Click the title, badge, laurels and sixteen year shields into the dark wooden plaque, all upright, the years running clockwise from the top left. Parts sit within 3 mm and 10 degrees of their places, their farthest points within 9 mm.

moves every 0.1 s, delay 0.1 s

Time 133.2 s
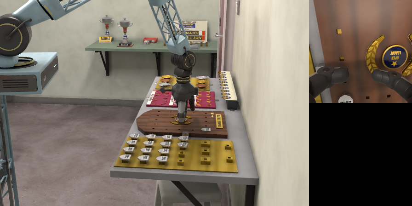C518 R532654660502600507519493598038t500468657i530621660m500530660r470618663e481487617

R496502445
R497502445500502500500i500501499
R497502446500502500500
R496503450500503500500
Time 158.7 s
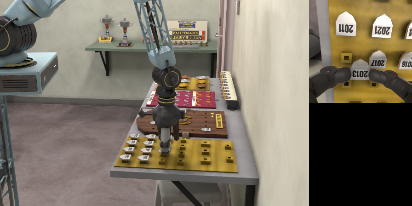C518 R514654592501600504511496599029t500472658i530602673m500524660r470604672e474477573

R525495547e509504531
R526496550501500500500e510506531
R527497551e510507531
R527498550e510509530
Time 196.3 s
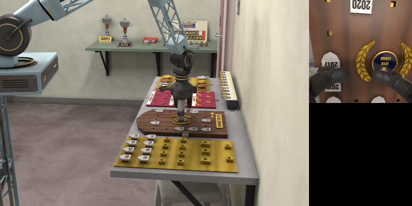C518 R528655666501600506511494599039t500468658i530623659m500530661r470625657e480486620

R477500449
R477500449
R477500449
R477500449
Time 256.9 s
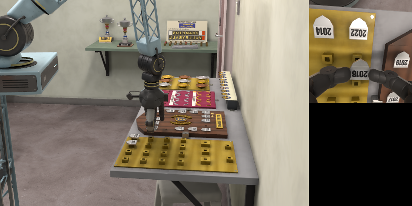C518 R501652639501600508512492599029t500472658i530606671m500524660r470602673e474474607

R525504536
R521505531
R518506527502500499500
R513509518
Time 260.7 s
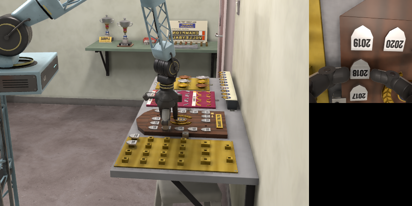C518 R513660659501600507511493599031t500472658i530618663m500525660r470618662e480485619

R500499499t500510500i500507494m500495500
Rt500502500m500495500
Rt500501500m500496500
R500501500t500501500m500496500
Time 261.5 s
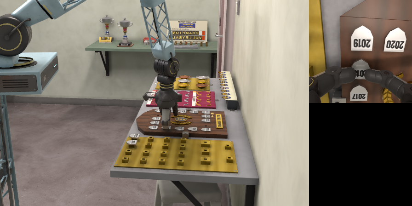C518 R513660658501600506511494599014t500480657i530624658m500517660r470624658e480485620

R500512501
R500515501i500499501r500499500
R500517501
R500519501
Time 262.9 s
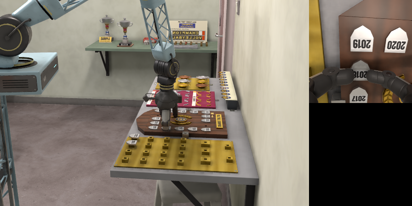C518 R513661658501600506511494599024t500475655i530621660m500523659r470622659e480486621

R481484479t500496501i500503497m500503500
R474490471t500500499i500501499m500499500
R468495465499500500500r500502498
R466497461t500501500
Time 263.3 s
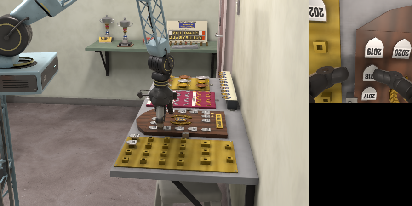C518 R506655650501600506511494599041t500467658i530625657m500531660r470623659e476478616

R464499461499500501500
R465501460
R467502463
R470504467499500500500
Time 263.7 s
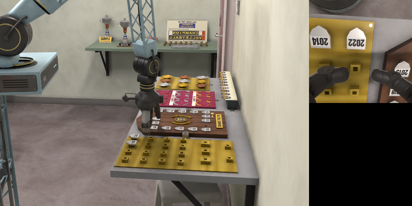C518 R490655631501600505512495599038t500468658i530625657m500530660r470623659e472472612

R474506472
R478508477r500503497
R485510483499500501500
R491512489
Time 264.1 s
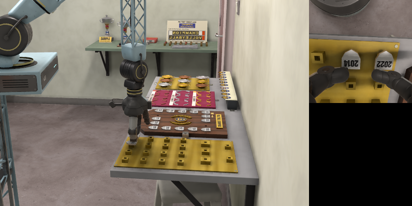C518 R481657621501600505512495599038t500468658i530625657m500530660r470623659e472473613

R496510495
R498507499
R500504500
hold
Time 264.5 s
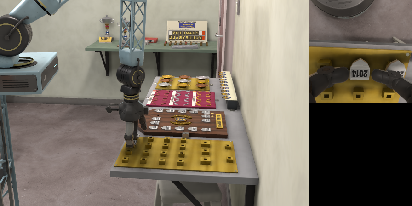C518 R478661618500600504512496599038t500468658i530625657m500530660r470622659e475477615

R500500500
hold
Rt500502500m500498500r500502498
Rt500505500m500495500
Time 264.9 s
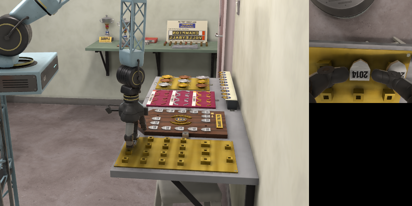C518 R478661618500600504512496599038t500468658i530625657m500529660r470622659e475477616

Rm500495500
Rt500504500m500495500
Rt500499499m500499499
Rt500500499i500497502m500496498r500502498
Rt500501498i500493506m500495497r500498502
Rt500503499i500493506m500495498r500495504
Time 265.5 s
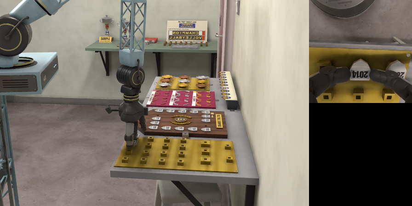C518 R478661618500600504512496599031t500471658i530623658m500525660r470621661e475477616

Ri500492506m500496499r500494505
R500499500i500492506r500495504
R500498500i500492506r500495503
R500497500t500503499i500492505m500496499r500497502
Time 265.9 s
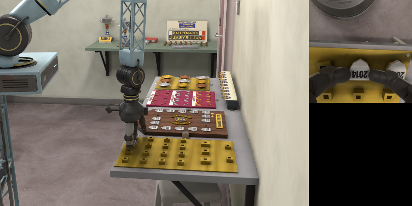C518 R478661618500600504512496599030t500471658i530615665m500524659r470616665e475476615

R500494500i500492505
R502489501r500495503
R505485503t500504499i500495503
R514486508
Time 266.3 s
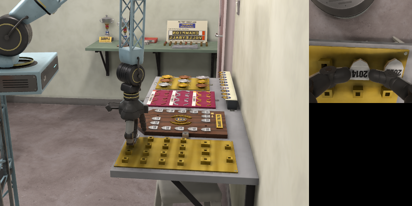C518 R479658619501600504512496599029t500471658i530605671m500524660r470610668e472472613

R523490514m500495499r500495503
R532493519
R537494522
R542495524501500500500
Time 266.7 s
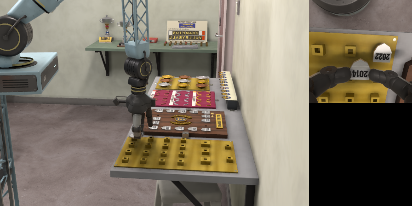C518 R487654624500600504512496599029t500472658i530603672m500524661r470605671e471471609

R545496526
R547497528m500495497r500498501
R547498529501500499500
R547499529
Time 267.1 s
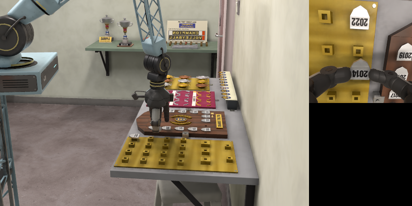C518 R506652635500600504512496599029t500472658i530603672m500524661r470604672e475475605

R548500528502500499500
R547500528
R547501527
R547501528
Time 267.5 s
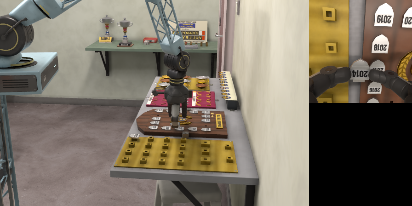C518 R525652648500600506512494599029t500472658i530603672m500524660r470603673e481483605

R546503528
R543503526501501499500
R539504524
R534505520501500499500
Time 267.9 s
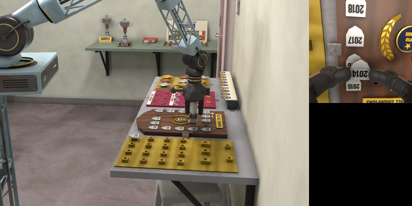C518 R546653661500600507512493599029t500472658i530603672m500524660r470603673e488497609

R528506517
R521508512
R513510509
R507509504501500499500
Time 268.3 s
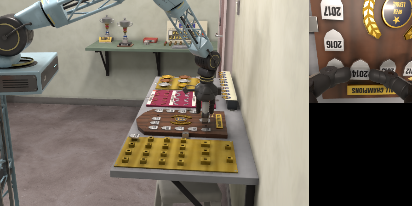C518 R557656667500600507512493599029t500472658i530603672m500524660r470603673e492507613

R502507501
hold
R499501500
hold
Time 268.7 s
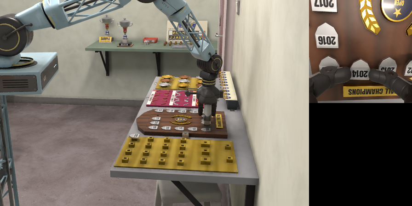C518 R558658668501600508512492599029t500472658i530603672m500524660r470603673e492508613

hold
R500500500499500499500
R500500499498500499500
R500502500498500500500
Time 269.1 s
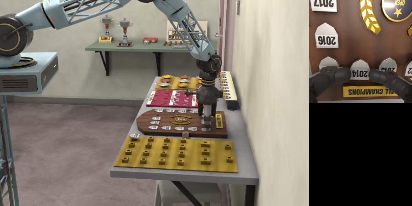C518 R558659668502600507512493599029t500472658i530603672m500524660r470603673e492508613

R500504499
R500505499
R500503500
R500502500
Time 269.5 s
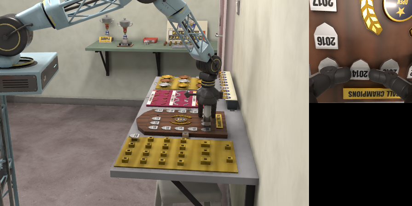C518 R558660668501600506512494599029t500472658i530603672m500524660r470603673e492509615

hold
hold
hold
Rt500502499m500497499
Rt500500499i500499500m500499500
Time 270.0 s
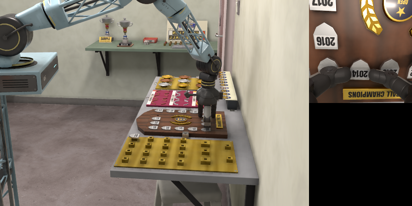C518 R558660668501600507512493599029t500472658i530603672m500524660r470603673e492509614

Rt500499500i500499500m500501500
Ri500500501
Rt500498500i500500501m500502500
Rt500498500m500502500
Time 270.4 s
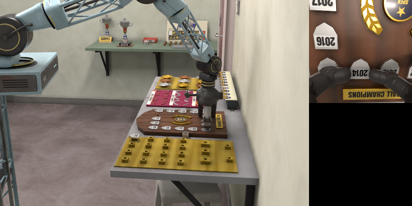C518 R558660668501600507512493599030t500471658i530604672m500525660r470603673e492509614

Ri500501499m500502500
hold
R499500500
R499498501i500499500
R499497501t500505500i500520485m500496500r500522484
R499497500500499500500t500508500m500494500
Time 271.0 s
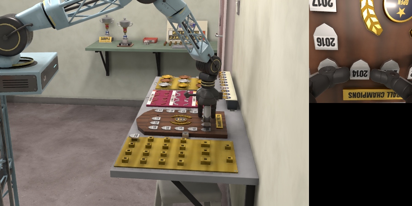C518 R558660668501600506512494599034t500470658i530605671m500527660r470603672e492508615

Rt500511500i500517487
R500498500t500504500m500494500
R500499500t500502500m500494500
R500500500t500501500
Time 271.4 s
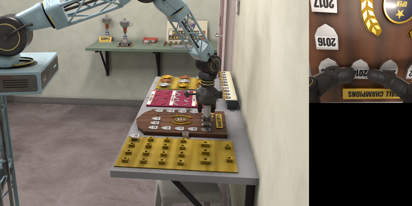C518 R558659668501600506511494599020t500478658i530624657m500521660r470624657e492508615

R500502499t500502500
R500503500t500499499m500499499
R500506500t500500499i500498502m500499499r500498502
R500508500
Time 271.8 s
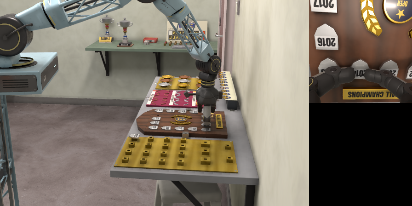C518 R558660668501600506511494599014t500479658i530624657m500516660r470624657e492509615

R500511500i500497503r500497503
R500515500
R500519501i500498502r500498502
R500521501
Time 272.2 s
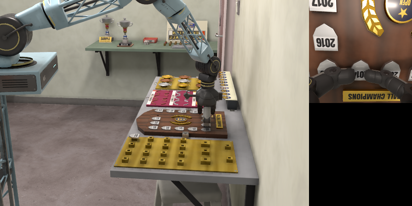C518 R558661668502600506511494599014t500479654i530622659m500517658r470622660e493510615

R500522501
Rr500501499
hold
hold
R500518501t500499505m500500504
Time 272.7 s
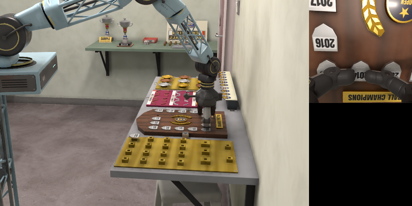C518 R558662668502600506511494599015t500479653i530621660m500517656r470622660e493510616

R500514501t500495505i500501499m500505504r500501499
R500506501t500492504i500503497m500511504r500502498
R499498500t500491504i500504496m500513504r500503498
R491490497t500490504i500503497m500514504
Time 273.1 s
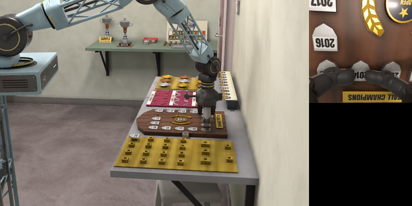C518 R558661668501600506511494599024t500475654i530623658m500522658r470624658e492509615

R481484493t500490504m500511503
R469484488t500495503m500504501
R459489483t500498501m500499500
R452494480
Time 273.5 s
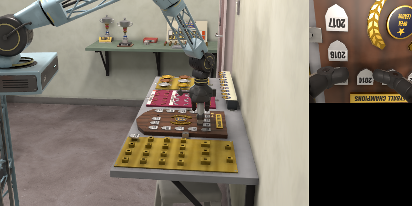C518 R546656663502600506511494599041t500467658i530624657m500531661r470624658e488497612

R448496479499500501500t500501500
R447498479
R447498480
R447499478
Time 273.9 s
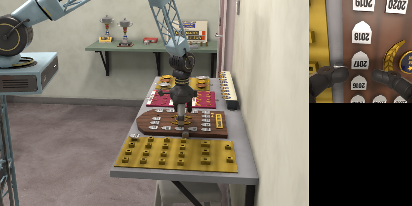C518 R524655654502600505511494599038t500468658i530624657m500529660r470624658e481485612

R446500478499500501500
R446502478
R447503480
R450503480
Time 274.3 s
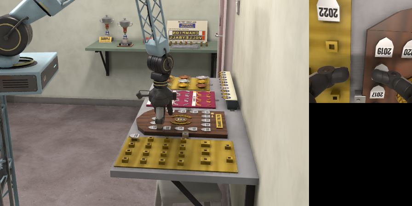C518 R502655644502600505511495599038t500468658i530624657m500529660r470624658e474476616

R454504481499500501500
R460505484
R466507487
R475509490
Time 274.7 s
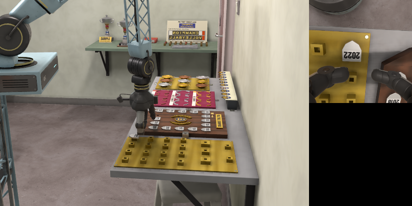C518 R486657638501600505511495599038t500468658i530624657m500529660r470624658e471474621

R483511493
R492510496
R497508499
hold
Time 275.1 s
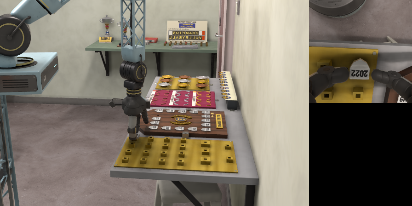C518 R480661635501600504511496599038t500468658i530624657m500529660r470624658e472477627

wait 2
Rt500502500m500498500
Rt500505500m500495500
Rm500495500
Rt500504500m500495500
